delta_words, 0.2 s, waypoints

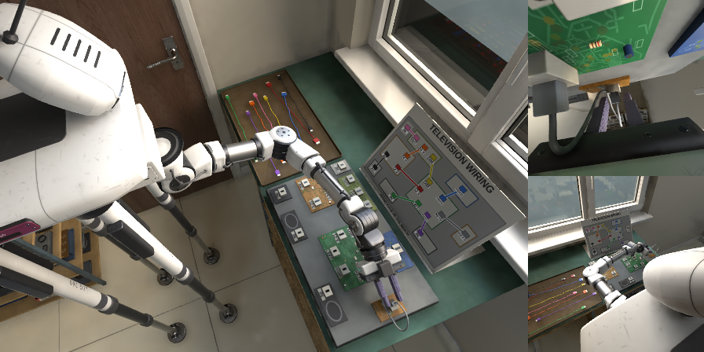R 247 939 190, 30 52 -80, 94 0 35, 27. Base. Camera 1006, -9 83 54, 99 11 0

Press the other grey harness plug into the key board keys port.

R left 8 up 16 away 18 tipnear 1
